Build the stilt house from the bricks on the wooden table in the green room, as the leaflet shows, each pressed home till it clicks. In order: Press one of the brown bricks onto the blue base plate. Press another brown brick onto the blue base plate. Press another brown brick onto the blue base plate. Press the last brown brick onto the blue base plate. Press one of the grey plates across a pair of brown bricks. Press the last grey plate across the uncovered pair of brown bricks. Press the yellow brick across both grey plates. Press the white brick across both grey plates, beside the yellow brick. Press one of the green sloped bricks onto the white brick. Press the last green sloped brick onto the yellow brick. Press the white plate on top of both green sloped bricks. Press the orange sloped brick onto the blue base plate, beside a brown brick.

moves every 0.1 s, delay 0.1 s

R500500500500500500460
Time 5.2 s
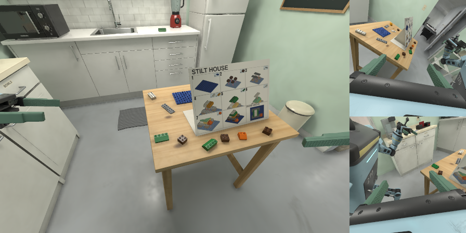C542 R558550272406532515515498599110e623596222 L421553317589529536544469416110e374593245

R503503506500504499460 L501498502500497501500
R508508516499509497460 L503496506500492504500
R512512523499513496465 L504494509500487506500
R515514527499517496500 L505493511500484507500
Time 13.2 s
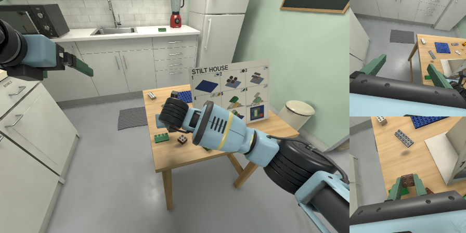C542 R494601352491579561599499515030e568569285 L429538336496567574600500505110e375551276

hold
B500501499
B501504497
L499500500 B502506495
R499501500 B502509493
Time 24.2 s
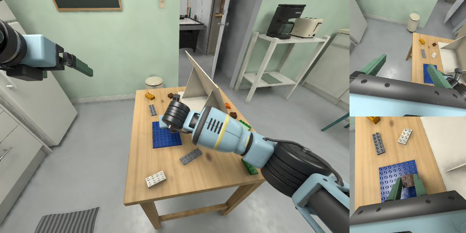C542 R495608358491579561599500515030e567572285 L429538335496567574600500505110e375551276

hold
hold
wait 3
R500501501
R499502503500499501500
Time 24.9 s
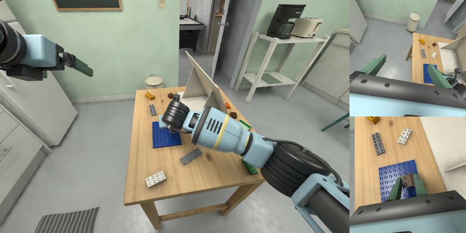C542 R495608358491579561599500514030e566572285 L429538335496567574600500505110e375551276

R499504503
R500504502
R500504500
R500504500
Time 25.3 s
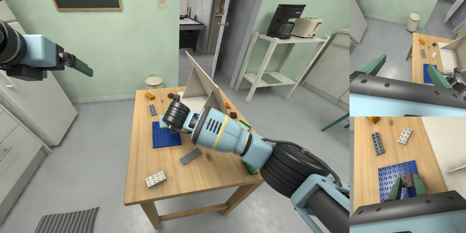C542 R495610359490579561599500515030e566572284 L429538335496567574600500505110e375551276

R500503500
R500504500
R500506500
R500510499
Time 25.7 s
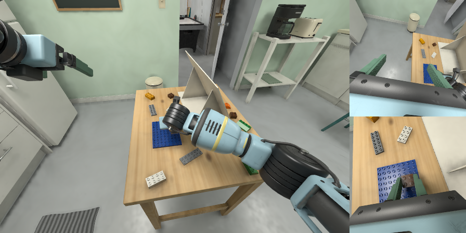C542 R495611359490578561599500515030e566573284 L429538335496567574600500505110e375551276

R500513499
R500515500
R500515499
R500515499
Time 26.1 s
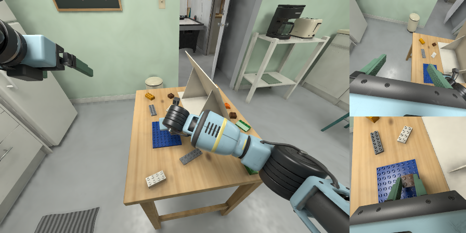C542 R495612360490577563599500515030e566574284 L429537336496567574600500505110e375551277

hold
hold
R501515499497500499500
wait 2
R500508499
R500503499497500499512
R500501499
